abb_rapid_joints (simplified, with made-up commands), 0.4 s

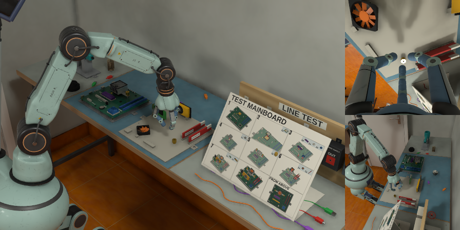R joints 28 13 96 9 55 20, 445 -216 75, 8 -1 -100, 61 -79 5, 28, tips 0 -22 147, 19 11 146, -19 11 146. Torso joints 110. Base. Camera -658 -1385 1148, 58 61 -54, 72 -69 0
MoveAbsJ [27.7,13.4,96.5,9.1,55.3,20.4], v10, fine, tool0;
g_MoveTo 28.3;
Set_thumb [0.0,-22.1,146.7];
Set_index [19.2,11.2,146.3];
Set_middle [-19.3,10.9,146.3];
Set_torso [109.7];
Set_base [0.0,0.0,0.0];

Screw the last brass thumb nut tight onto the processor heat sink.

MoveAbsJ [30.5,18.4,91.5,7.2,59.3,7.3], v100, fine, tool0;
g_MoveTo 28.4;
Set_thumb [0.0,-22.3,146.8];
Set_index [19.2,11.3,146.3];
Set_middle [-18.8,10.2,146.7];
Set_base [0.1,0.0,0.0];
